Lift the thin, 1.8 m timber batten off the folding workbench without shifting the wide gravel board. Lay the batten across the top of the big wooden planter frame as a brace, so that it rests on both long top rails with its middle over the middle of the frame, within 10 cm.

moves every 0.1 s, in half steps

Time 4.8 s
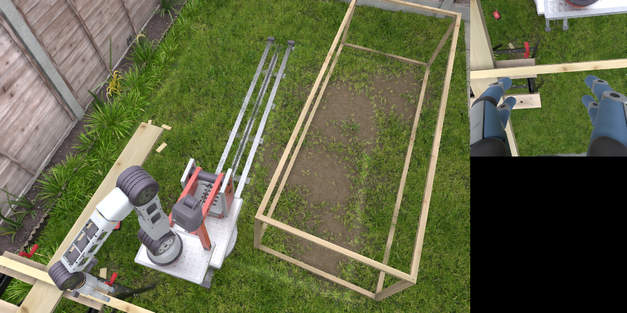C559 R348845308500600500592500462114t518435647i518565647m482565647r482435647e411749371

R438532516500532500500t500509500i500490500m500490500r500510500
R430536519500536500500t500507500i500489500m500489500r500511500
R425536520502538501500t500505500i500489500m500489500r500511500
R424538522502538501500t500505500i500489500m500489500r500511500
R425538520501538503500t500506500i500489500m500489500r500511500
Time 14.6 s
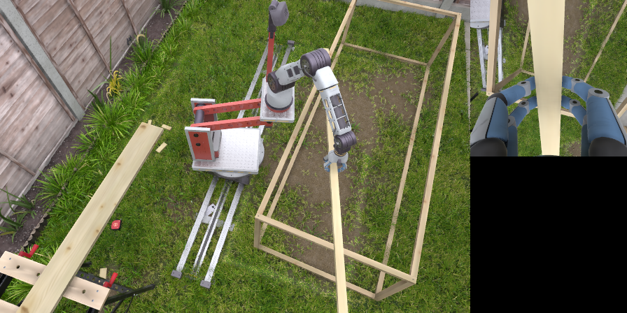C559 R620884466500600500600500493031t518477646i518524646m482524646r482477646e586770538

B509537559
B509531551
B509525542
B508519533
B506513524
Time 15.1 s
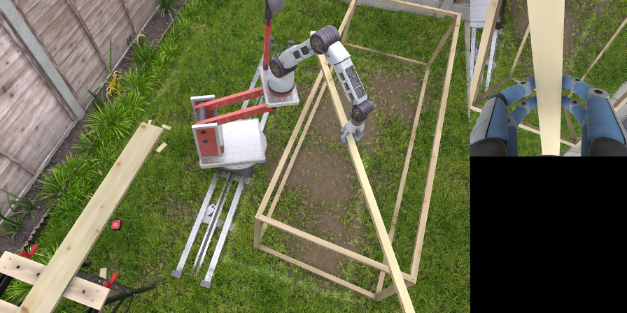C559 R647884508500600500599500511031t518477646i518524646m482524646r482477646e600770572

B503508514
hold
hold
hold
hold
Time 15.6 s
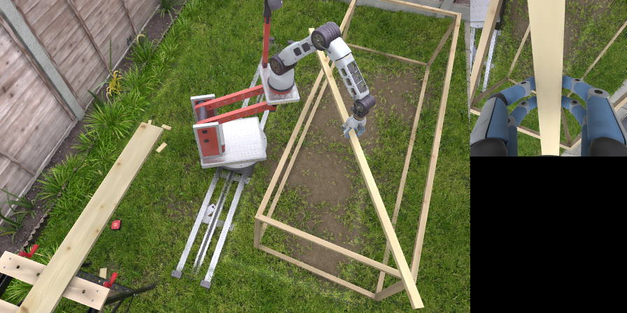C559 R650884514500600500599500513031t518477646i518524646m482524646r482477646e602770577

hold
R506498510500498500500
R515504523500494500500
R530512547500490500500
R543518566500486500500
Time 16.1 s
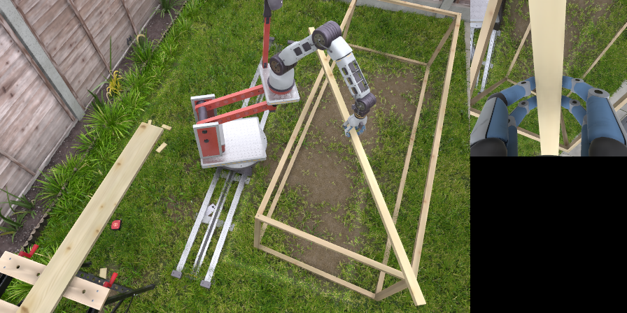C559 R653885519500600500599500516031t519477646i518524646m482524646r482477646e604769579

R555524581500480500500
R559526588500480500500
R560528590500480500500
R560528590500480500500
R561528589500480500500
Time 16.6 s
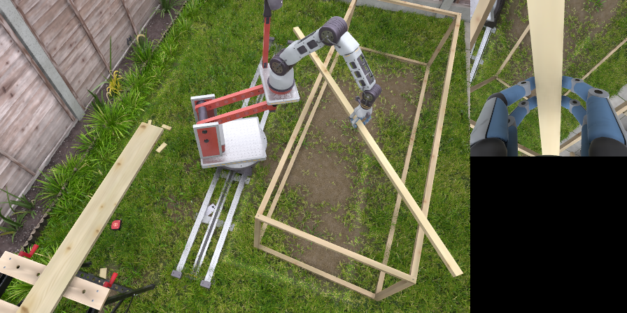C559 R669894541500600500595500532031t518477646i518524646m482524646r482477646e613770587

R560528590500480500500
R560528590501480498500
R560528590501482498500
R560528590500482500500
R562528590500480500500
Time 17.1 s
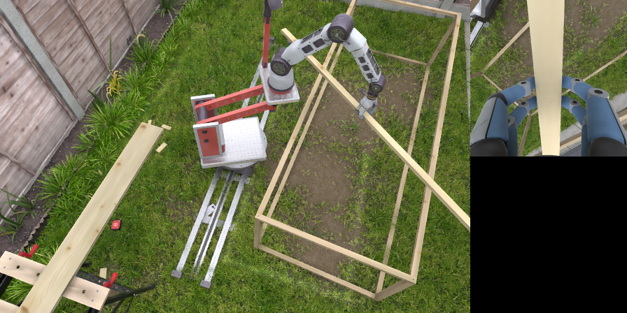C559 R685903565500600500588501548031t518477646i518524646m482524646r482477646e625774596

R561528589501480498500
R560528590501482498500
R560528590501482498500
R561528589500480500500
R561528589500480500500
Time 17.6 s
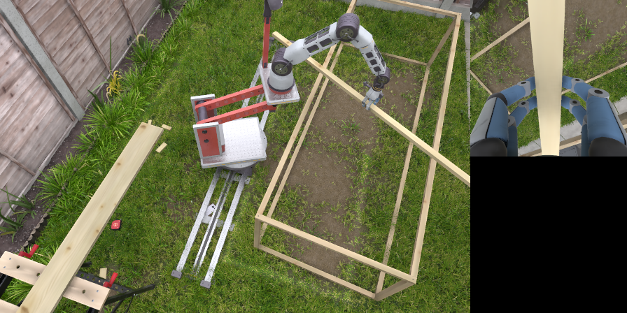C559 R701911589500600500578500563031t518477646i518524646m482524646r482477646e637782607

R561528589500480500500
R560528590501482498500
R560528590501482498500
R562528590501480498500
R562528590501480498500
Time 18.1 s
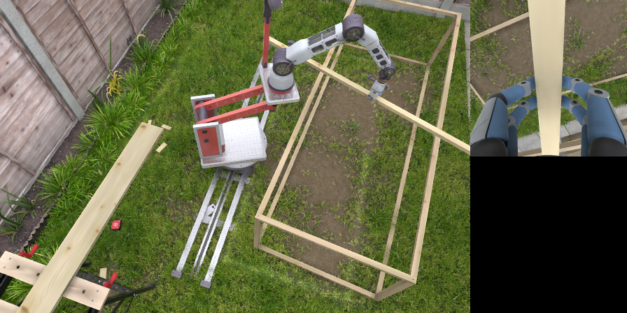C559 R717920613500600500566500575031t518477646i518524646m482524646r482477646e649793620

R561528589500482500500
R560528590500482500500
R561528589501480498500
R561530589501480498500
R558538585501482498500t500533484i500452470m500452470
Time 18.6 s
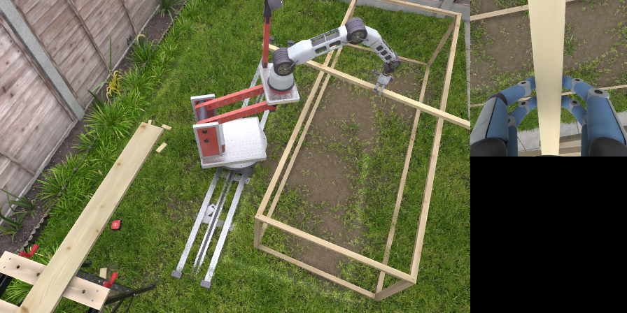C559 R733929636500600500552500586031t519477646i518524646m482524646r482477646e659809633

R554548581501484498500
R541568561501486498500
R527582540500492500500
R513576518500496500500
R504556506
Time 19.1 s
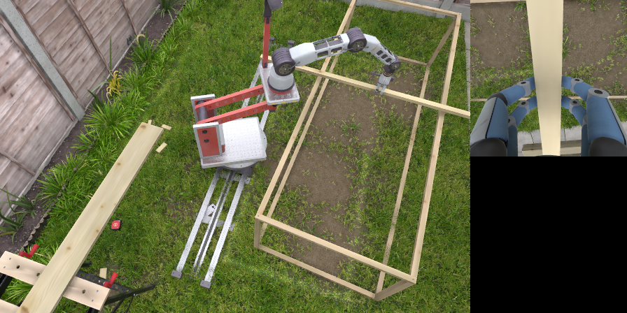C559 R742948650499600500542501591031t518477646i518524646m482524646r482477646e666832641

R501536498
R501526498
R501518498
R498514499
R498506499
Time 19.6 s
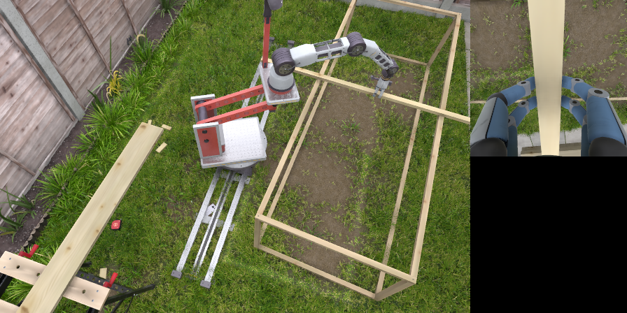C559 R742956650500600500543500591031t519477646i518524646m482524646r482477646e667838641

R500498500
hold
hold
R500500500
R500502500
R500504500
R500506500
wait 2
R498508499t500526488i500461480m500461480r500538480
R498506499t500509497i500485496m500485496r500514496
R497502501t500499500i500500501m500500501r500500501
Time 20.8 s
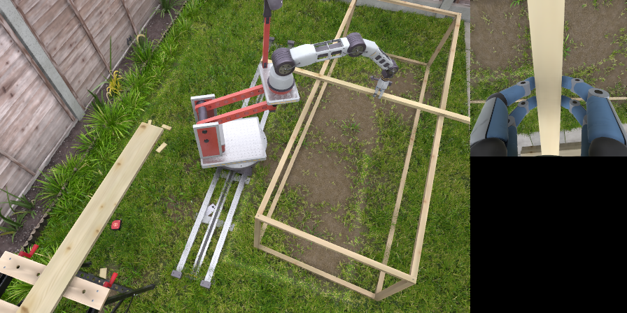C559 R743956650500600500542500591032t519476646i518524646m482524646r482476646e667839641

R496498500
R496490498i500501500m500501500r500500499
R498480499t500500499i500500499m500500499r500500499
R500460500t500498500i500502499m500502499r500498499
R500440500t500493500i500506499m500506499r500493500
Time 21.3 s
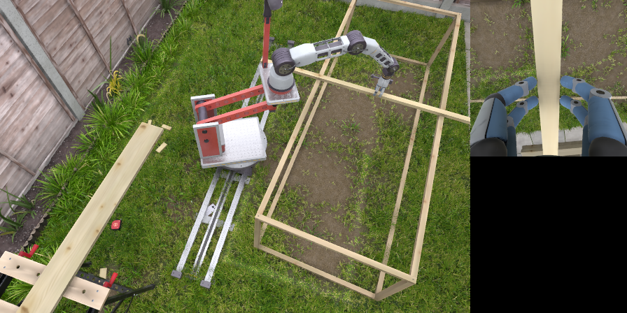C559 R742951650500600500542500591038t519473646i518527646m482527646r482474646e666835641

R500416500t500489501i500510500m500510500r500489500
R500404500t500488500i500512500m500512500r500488500
R500402500t500488500i500512500m500512500r500488500
R500414500t500490500i500510500m500510500r500489500
R500438500i500507500m500507500
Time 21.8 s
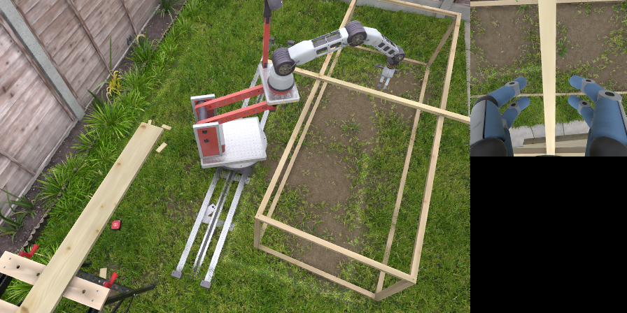C559 R742927650500600500542500591071t519456646i518543646m482543646r482457646e662818641

R500462500r500496500
R500484500
hold
hold
hold
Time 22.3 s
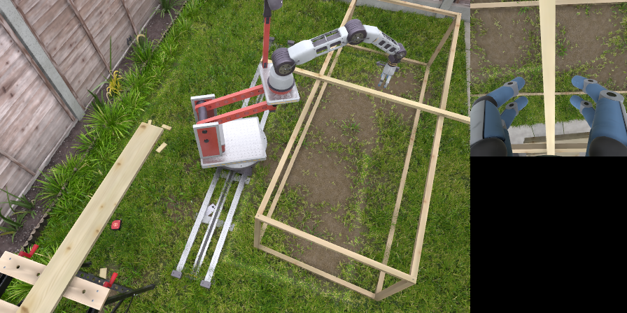C559 R742924650500600500542500591075t519455646i518545646m482545646r482455646e661815640

hold
hold
hold
hold
hold
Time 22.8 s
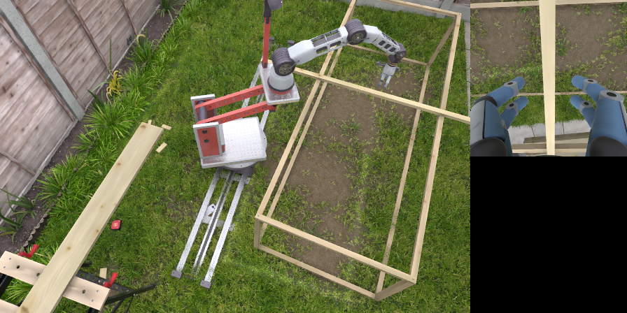C559 R742924650500600500542500591075t519455646i518545646m482545646r482455646e661815640

done
